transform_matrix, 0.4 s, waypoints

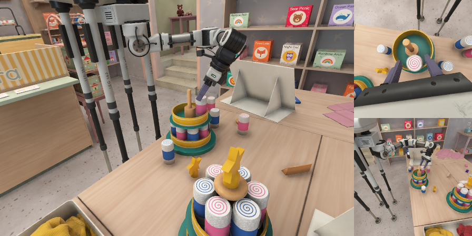R 644 -55 989, -45 -20 -87, -40 92 -1, 60. Base. Camera 1026 -643 1274, -58 66 -49, 77 63 -6
matrix: -0.798 -0.399 -0.452 0.644 -0.345 0.917 -0.202 -0.055 0.495 -0.005 -0.869 0.989; gripper: 0.060
base: 0.000 0.000 0.000

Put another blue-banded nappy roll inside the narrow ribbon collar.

matrix: -0.863 -0.369 -0.346 0.660 -0.340 0.930 -0.144 -0.113 0.375 -0.006 -0.927 1.017
